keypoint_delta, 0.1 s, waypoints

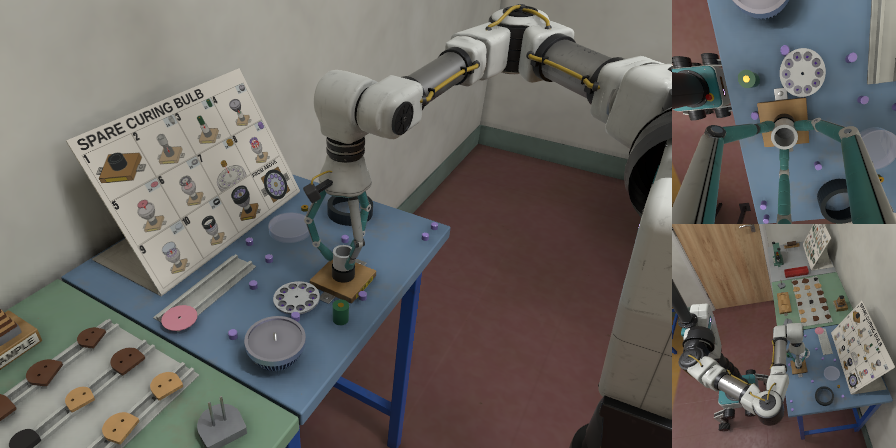R 16 585 739, 0 100 0, -36 0 93, 33, tips 0 -22 199, 20 12 199, -20 12 199. Base. Camera 644, 0 57 82, 100 0 0

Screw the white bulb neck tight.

R500499500473501512527501487t500505499i494497498m507495498 B500500500
